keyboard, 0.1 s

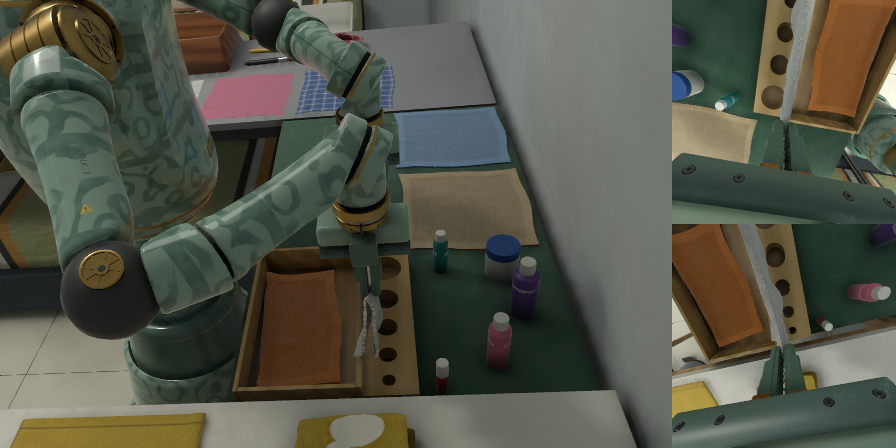R -14 575 575, 1 100 1, 100 -1 -5, 4. L -13 577 775, -1 100 0, -100 -1 6, 4. Base. Camera 1537, -7 63 78, 99 10 0

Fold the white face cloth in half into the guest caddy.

R> d5 f4 s1 x3 L> d1 f5 x3
